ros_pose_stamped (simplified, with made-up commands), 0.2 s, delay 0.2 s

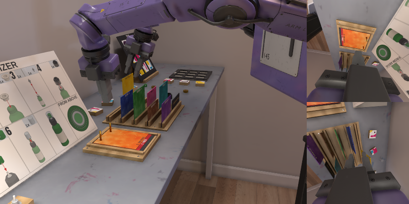R 512 -307 1036, 30 -13 -95, 85 -41 32, 26. L 594 -35 1028, -13 -27 -96, 91 -42 0, 0. Base. Camera 554 752 1273, -11 -94 -32, -99 11 -1
right_pose: {position: {x: 0.5115, y: -0.3067, z: 1.0358}, orientation: {x: 0.833, y: 0.528, z: 0.091, w: 0.137}}
right_gripper: {position: 0.0262}
left_pose: {position: {x: 0.5939, y: -0.0351, z: 1.0284}, orientation: {x: 0.834, y: 0.531, z: -0.127, w: 0.079}}
left_gripper: {position: 0.0000}
base: {forward: 0.0000, left: 0.0000, turn_left: 0.000}

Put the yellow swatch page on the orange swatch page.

right_pose: {position: {x: 0.5223, y: -0.4078, z: 1.0411}, orientation: {x: 0.844, y: 0.537, z: 0.010, w: 0.010}}
left_pose: {position: {x: 0.5940, y: -0.0349, z: 1.0283}, orientation: {x: 0.834, y: 0.531, z: -0.127, w: 0.079}}
base: {forward: 0.0000, left: 0.0000, turn_left: -0.001}
